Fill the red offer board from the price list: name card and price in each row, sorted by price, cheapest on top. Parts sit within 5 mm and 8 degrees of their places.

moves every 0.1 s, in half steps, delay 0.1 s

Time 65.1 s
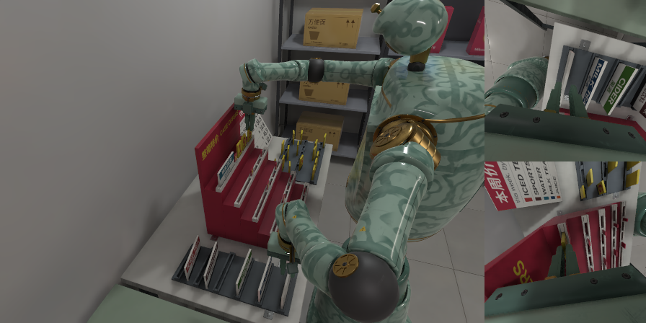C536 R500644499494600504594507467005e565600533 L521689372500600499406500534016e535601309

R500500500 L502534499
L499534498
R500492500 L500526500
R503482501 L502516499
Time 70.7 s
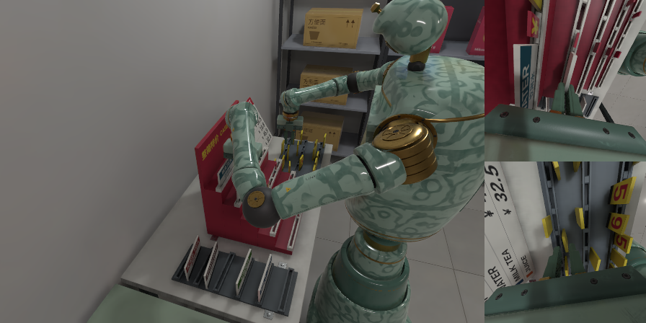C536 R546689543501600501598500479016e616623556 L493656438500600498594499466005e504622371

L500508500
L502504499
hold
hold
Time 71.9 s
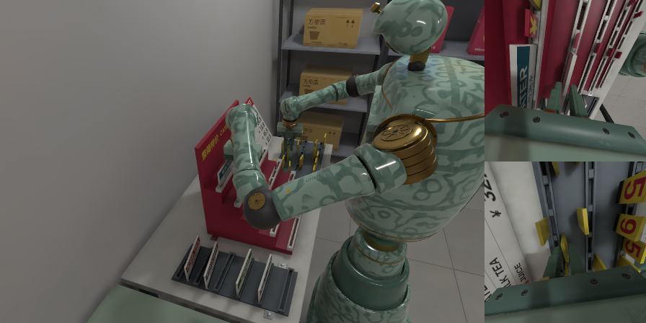C536 R546697543501600501598500479016e615627554 L493656438500600498594499466016e504622370

L487422486500470500500
L478426477500446500500
L468442468500426500500e489438472
L461458463500414500500e496450467
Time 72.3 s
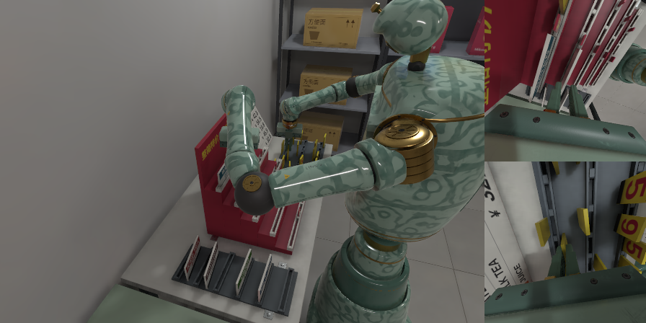C536 R546698543501600501598500479005e615627554 L490641435500600498599500488016e500607368

R502494499 L459472459500410500500e499458465
R502486499 L460482461501410502500
R500466500 L460492461500410500500
R498444496500496500500 L460500461500408500500
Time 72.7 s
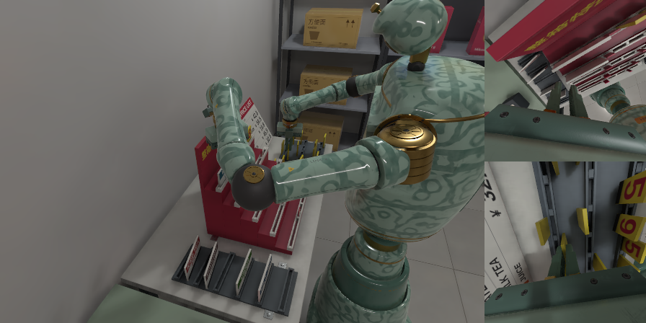C536 R546697543501600501598500479005e616627554 L481634427500600499586501552016e499598360

R493422484500484500500 L460504461501408502500
R485412472500468500500 L460504461499408503500
R474412453499446498500 L460506461498408501500
R465420437499428498500 L458512462500410500500
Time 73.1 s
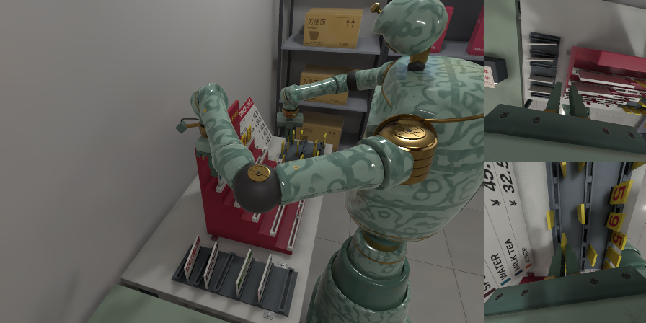C536 R544681540500600502600500491005e614621557 L472634418500600498533501595016e501593354

R460430428500418500500 L458522462501410502500
R459436424500416500500 L460530461501410502500
R460438426500416500500 L464548464500416500500
R460440426500414500500 L465570467500424500500
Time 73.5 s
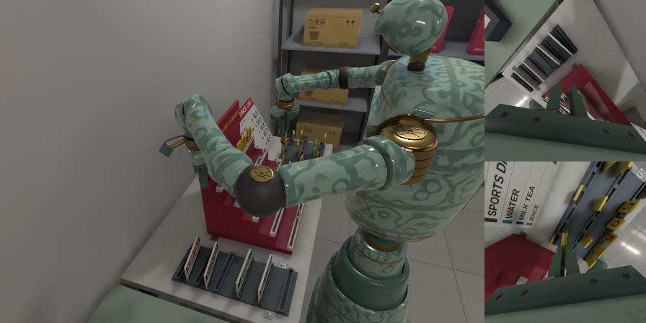C536 R536666525500600502588499547005e601617555 L463639410500600499465501594016e502592350

R459442424497414499500 L470594472501432502500
R459444424499416498500 L472610473501436502500
R460446426500416500500e428486458 L473618475500440500500
R460448426498416501500e432490452 L476618476500442500500
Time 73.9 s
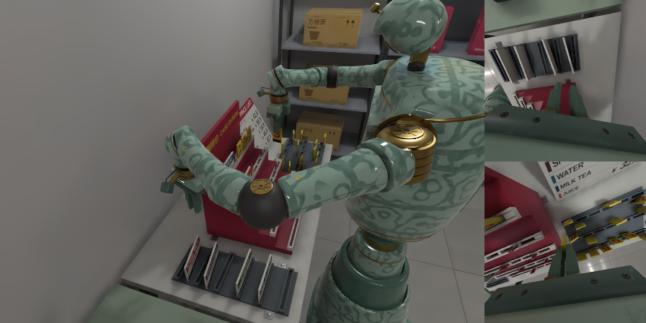C536 R527653509500600501542499591005e585613548 L456658403501600499422501563016e503600349

R460456426498416501500 L477614480501446502500
R460464426500416500500e438482447 L481602482501454502500
R460478426500416500500e444484444 L489574490501472502500
R460490426498416501500e448492440 L496544495501486502500
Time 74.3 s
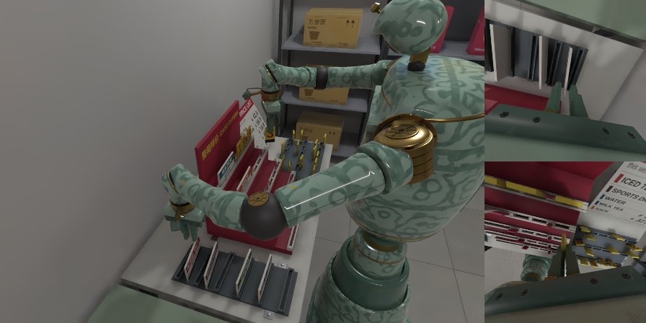C536 R518644493500600502480499598005e570610537 L451682398501600499404502527016e503610353

R461500425498414501500e454500438 L500518500
R460506428499416503500e458510431 L502506499
R462508432499422503500
R468508440499432503500
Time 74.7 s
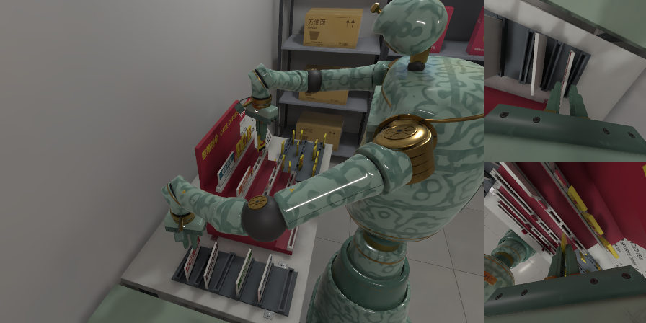C536 R509643477500600501425499567005e560609523 L450689398501600499402501520016e504613354

R479506459501454502500
R488504479500474500500
R494502492500488500500
hold
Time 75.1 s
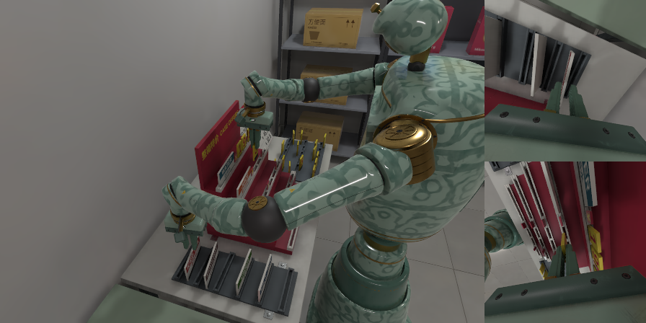C536 R504644468500600502406499535005e555612512 L451689398501600499402501521016e504613354

L500498500
hold
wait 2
R503500501
hold
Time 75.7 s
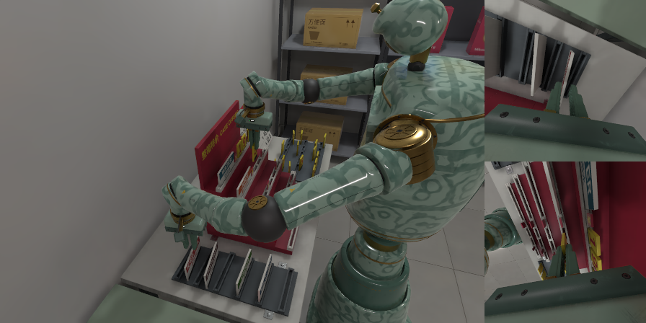C536 R503644468500600502406499533005e555612511 L450689398501600499402501521016e504613354

hold
R501498502
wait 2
R502508499
R504520498498500501500
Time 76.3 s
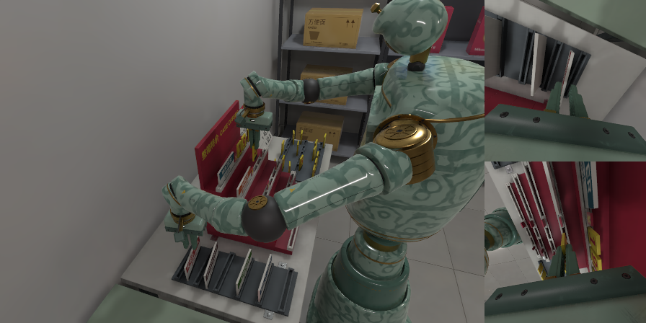C536 R503645468499600502406499533005e555612512 L450689398501600499402501521016e504613354

R504534498
R502544499
R500540500
R500528500
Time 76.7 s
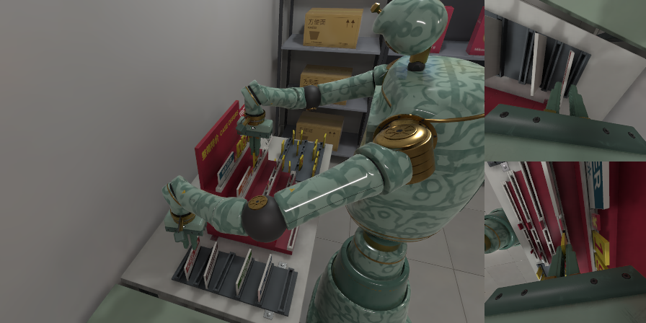C536 R504653468500600501406499533005e557619511 L450689398501600499402501521016e504613354

R502522499
R502518499
R500512500
R502508499
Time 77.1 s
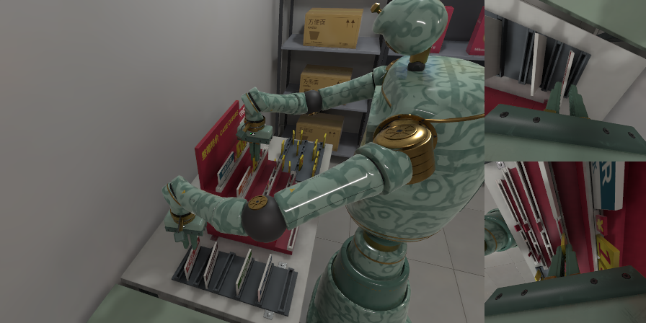C536 R504657468499600501406499533005e559623509 L450689398501600499402501521016e504613354

R502504499
hold
hold
R500500500500500500511
hold
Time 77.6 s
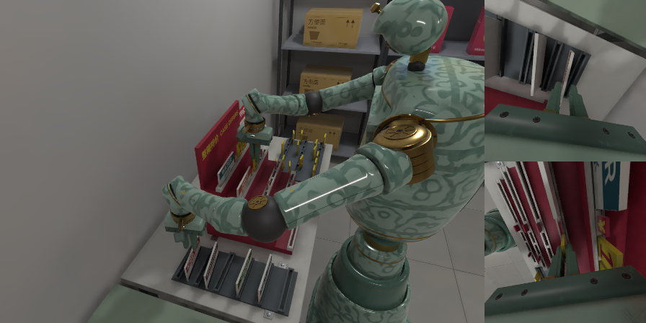C536 R504658468499600501406499533005e559624509 L450689398501600499402501521016e504613354

hold
hold
R503494501
R503486501
R503466501500502500500
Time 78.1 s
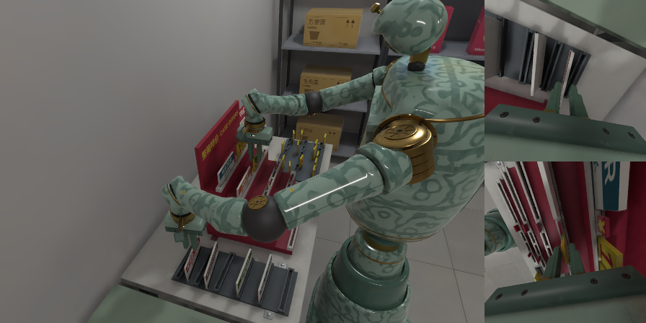C536 R504658468499600501406499533016e559624509 L450689398501600499402501521016e504613354

R503440503500504500500
R510432517500514500500
R522442543500530500500
R534470570499550498500
